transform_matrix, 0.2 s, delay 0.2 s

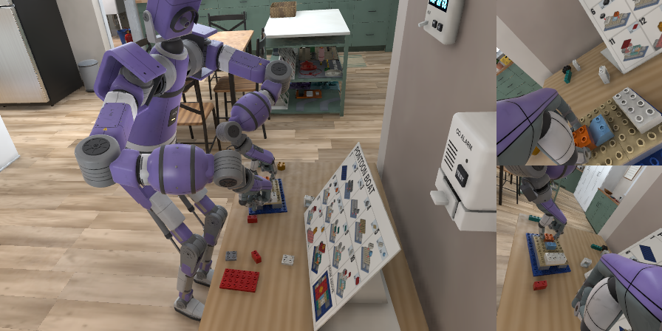R 455 -259 134, -7 3 -100, 35 94 0, 0, tips 21 44 80, 17 48 124, 6 43 74, -10 40 66. L 385 -5 51, 2 2 -100, -90 -44 -2, 15, tips 14 -27 124, 16 -68 125, 6 -46 63, -10 -44 55. Base. Camera 789 -979 761, -37 77 -52, 92 39 -7
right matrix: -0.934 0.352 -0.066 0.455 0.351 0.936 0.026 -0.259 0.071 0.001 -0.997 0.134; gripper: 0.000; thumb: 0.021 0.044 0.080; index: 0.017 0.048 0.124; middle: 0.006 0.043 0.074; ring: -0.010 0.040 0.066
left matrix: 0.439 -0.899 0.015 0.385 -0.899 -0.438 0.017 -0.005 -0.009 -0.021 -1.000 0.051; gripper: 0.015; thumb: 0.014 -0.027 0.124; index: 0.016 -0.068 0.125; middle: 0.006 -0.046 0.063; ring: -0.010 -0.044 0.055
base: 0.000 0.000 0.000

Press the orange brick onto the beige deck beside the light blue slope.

right matrix: -0.934 0.352 -0.067 0.455 0.351 0.936 0.026 -0.260 0.071 0.001 -0.997 0.134; thumb: 0.021 0.045 0.081; index: 0.017 0.049 0.125; middle: 0.006 0.043 0.075
left matrix: 0.438 -0.899 0.011 0.385 -0.899 -0.438 0.020 -0.005 -0.013 -0.019 -1.000 0.051; gripper: 0.018; thumb: 0.014 -0.025 0.124; index: 0.015 -0.071 0.125
